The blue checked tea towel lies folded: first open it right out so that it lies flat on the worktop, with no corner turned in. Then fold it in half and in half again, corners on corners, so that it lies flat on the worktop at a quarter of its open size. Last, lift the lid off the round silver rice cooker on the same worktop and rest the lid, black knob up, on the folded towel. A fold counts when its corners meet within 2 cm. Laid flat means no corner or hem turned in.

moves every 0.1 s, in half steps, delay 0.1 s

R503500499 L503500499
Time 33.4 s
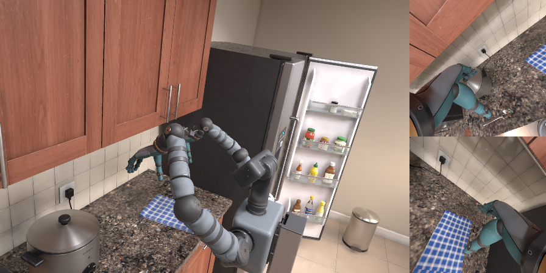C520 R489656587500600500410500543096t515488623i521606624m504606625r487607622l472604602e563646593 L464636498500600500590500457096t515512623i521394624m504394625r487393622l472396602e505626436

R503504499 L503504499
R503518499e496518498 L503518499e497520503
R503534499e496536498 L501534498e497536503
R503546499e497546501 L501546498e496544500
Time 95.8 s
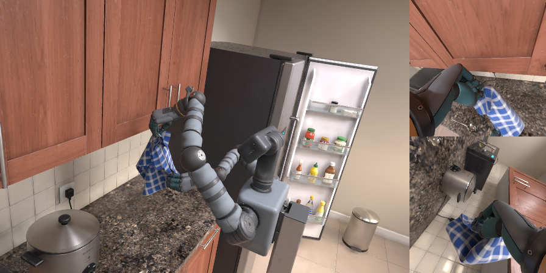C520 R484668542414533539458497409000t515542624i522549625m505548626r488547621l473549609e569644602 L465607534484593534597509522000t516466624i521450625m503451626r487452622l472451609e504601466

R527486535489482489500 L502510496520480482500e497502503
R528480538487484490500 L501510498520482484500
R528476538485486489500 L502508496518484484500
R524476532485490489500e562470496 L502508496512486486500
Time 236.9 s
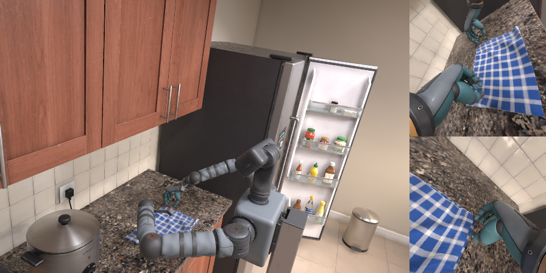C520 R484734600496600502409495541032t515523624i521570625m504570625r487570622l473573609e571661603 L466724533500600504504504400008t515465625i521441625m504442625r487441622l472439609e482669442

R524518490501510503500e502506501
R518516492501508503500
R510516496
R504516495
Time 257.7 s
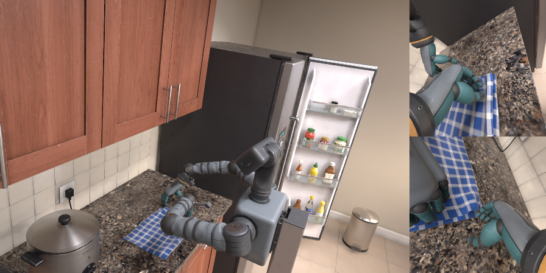C520 R486738607515599506408516466057t515510625i521581625m504583625r487584622l472586610e561667599 L508739577500600505504505400008t514465625i521442625m504441625r487441622l472439609e492680487

L515502491
Ri500505500 L515502489t502501500
L515502489
L513502490
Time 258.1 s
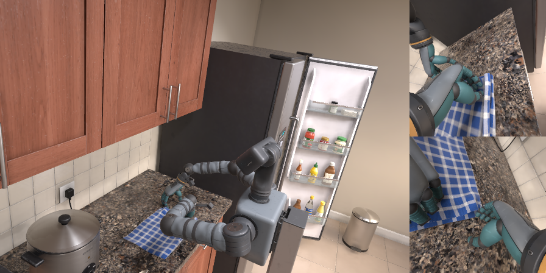C520 R486738607515599506408516465057t515510625i521581625m504583625r487584622l472586610e561667599 L510739576499600505504505400007t514464624i521442625m504441625r487441622l472439609e492681486

Ri500505501
Ri500506501
Lt501502500
hold
L503500497i499500500
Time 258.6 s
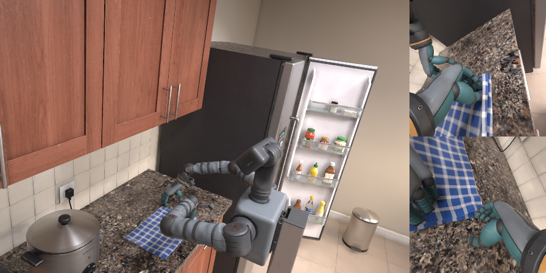C520 R486738607515599506408516466057t515510625i521582626m504583625r487584622l472586610e561667599 L511739575499600505504505400008t515464624i521441625m504441625r487441622l472439609e492681486

L504496495
Ri500507500 L506492496
L506490496
L509490495i501500500
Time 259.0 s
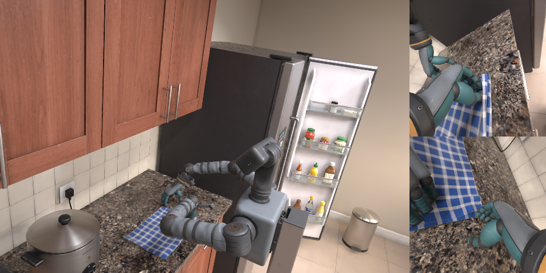C520 R486738607515599506408516466057t515510625i521582626m504583625r487584622l472586610e561667599 L512738575500600504504504400009t516466624i520441625m504441625r487441622l472439609e492680486

L511494494t499499500e499492502
L516496494
L516498494
L516502494
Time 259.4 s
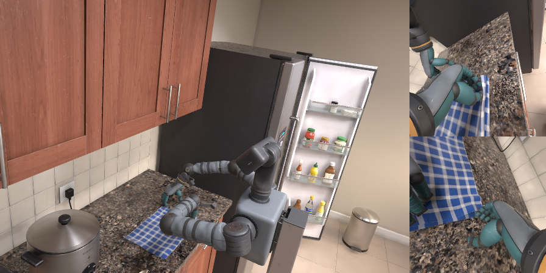C520 R486738607515599506407516466057t515510625i521583626m504583625r487584622l472586610e561667599 L514737574500600504504504400008t515465624i521441625m504441625r487441622l472439609e491679486

L514504493
L513506495
L510506496t501501501
L509506495
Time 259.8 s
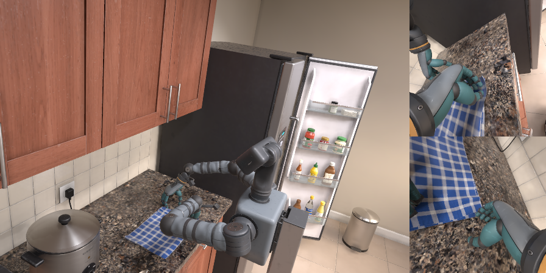C520 R486738607515599506407516466057t515510625i521583626m504583625r487584622l472586610e561667599 L517738574500600504504504400008t514464624i521441625m504441625r487441622l472439609e492680486

L506506496
L503506497
hold
L502504496m500500501
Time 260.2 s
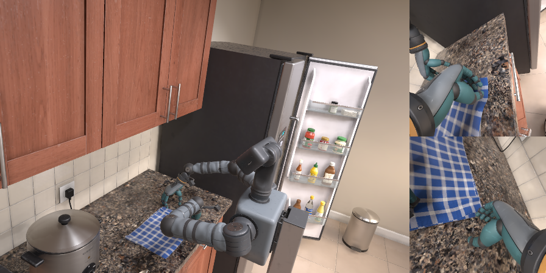C520 R486738607515599506407516466057t515510625i521583626m504583625r487584622l472586610e561667599 L518739573500600504504504400008t515465625i521441625m504441625r487441622l472439609e492681486

Ri500507499
Lt501500499
hold
hold
hold
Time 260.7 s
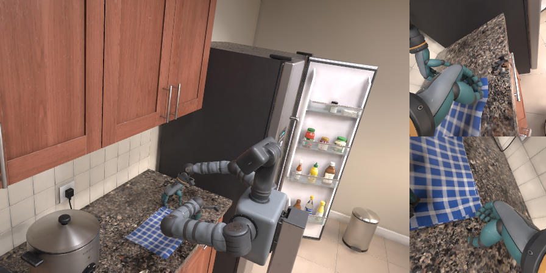C520 R487738607515599506408516466058t515510625i521584625m504583625r487584622l472586610e561667599 L518739574500600505504505400008t515465624i521441625m504442625r487441622l472439609e492681486

Ri500506501
Ri500505501 L502502496
L502496496
L502492496t501500501
L502488496t500500501
L498480495
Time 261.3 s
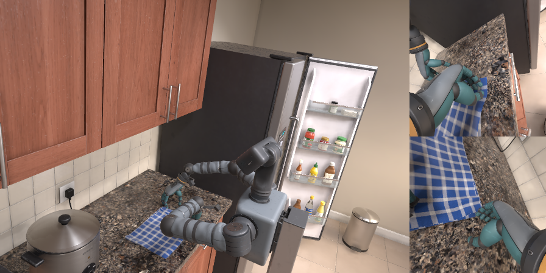C520 R486738607515599506407516466058t515510625i521583625m504583625r487584622l472586610e561667599 L518738573500600504504504400009t516465624i521441625m504441626r487441622l472439609e492681486

Ri501505500 L491470490
L488464486
L485458485
L488464486
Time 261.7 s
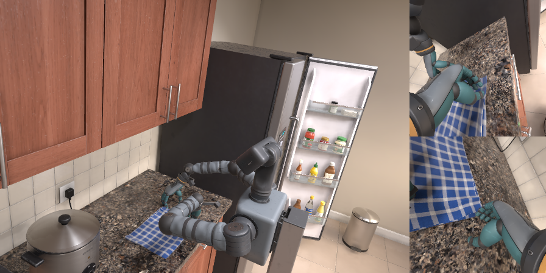C520 R486738607515599506407516466058t515510625i521583625m504583625r487584622l472586610e561667599 L516732572500600504504504400009t515465625i521441625m504441626r487441622l472439609e489677483

L495482491
L500496496
hold
hold
R506502496
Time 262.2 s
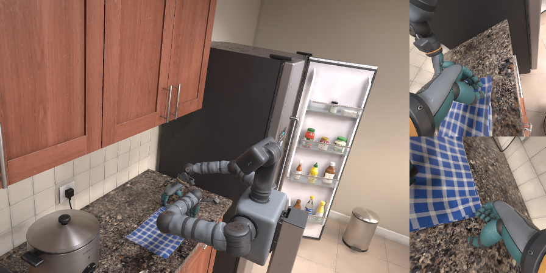C520 R486738607515599506407516466058t515510625i521583625m504583625r487584622l472586610e561667599 L515728570500600504504504400009t515465625i521441625m504441626r487441622l472439609e488675482

R505498498i500505501
R504494500
R506488502
R506484507i499500500
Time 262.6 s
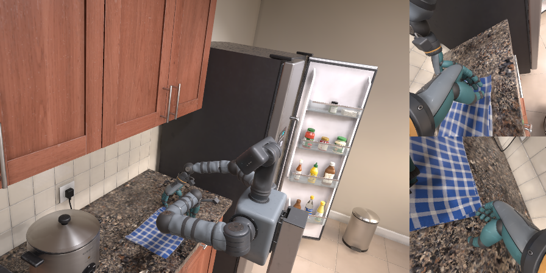C520 R487737608516599506408517465060t515510625i521587626m504583625r487584622l472586610e562666599 L515728571500600504504504400009t515465625i521441625m504441626r487441622l472439609e488675482

R505480509i499497499
R505476513i500496499
R502474516e489490495
R500474520i500498500
